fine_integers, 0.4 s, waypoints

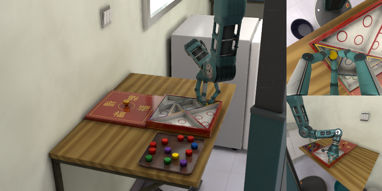R 261 -187 41, -7 21 -97, 67 74 11, 27, tips 0 -22 153, 19 11 152, -19 11 153. Base. Camera -495 1176 820, 57 -70 -43, -79 -61 -4
26064,-18680,4133,-10554,-27925,-2592,2664,0,-2180,15287,1861,1074,15201,-1869,1079,15278,0,0,0

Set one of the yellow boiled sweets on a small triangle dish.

26116,-18571,5431,-10491,-27947,-2587,2882,0,-2289,15284,1986,1152,15212,-1899,1081,15285,4,0,-3
